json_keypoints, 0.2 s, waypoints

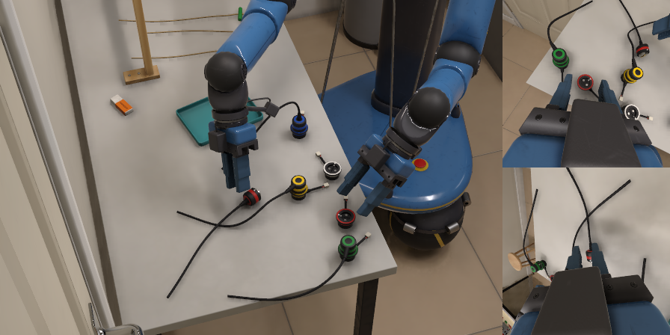R 774 -13 65, 38 29 -88, -28 -87 -41, 22. L 701 204 61, 65 -33 -68, -45 -89 0, 52. Camera 1650 583 1311, -56 -36 -75, -50 87 -4
{"right": {"points": [728.3, -47.6, 170.8, 780.0, 5.4, 74.1, 768.3, -31.2, 56.9]}, "left": {"points": [623.3, 243.5, 143.2, 685.1, 172.0, 61.0, 717.8, 236.1, 61.3]}}

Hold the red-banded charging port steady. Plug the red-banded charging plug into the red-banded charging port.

{"right": {"points": [732.4, -44.5, 154.3, 784.1, 8.5, 57.6, 772.5, -28.1, 40.5]}, "left": {"points": [628.2, 238.3, 126.8, 690.6, 167.3, 44.6, 722.7, 231.8, 44.9]}}
